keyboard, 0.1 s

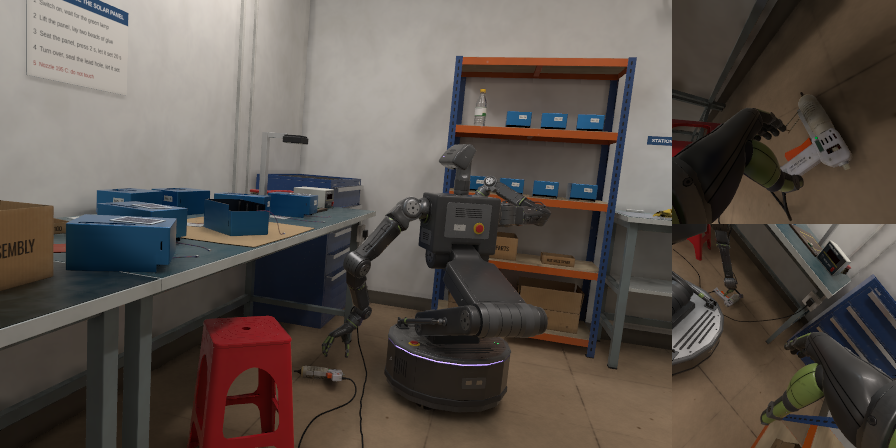R 694 249 2559, 0 100 -1, -100 0 -4, 96, tips 15 -12 123, 21 106 124, 4 106 125, -13 107 122, -28 104 102. L 63 836 2116, 1 96 -28, 100 1 7, 75, tips 15 -2 124, 21 -92 126, 4 -92 125, -12 -93 122, -27 -93 108. Base. Camera 965, 1 12 99, 100 -7 0

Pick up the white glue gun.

L> a1 f2 x1
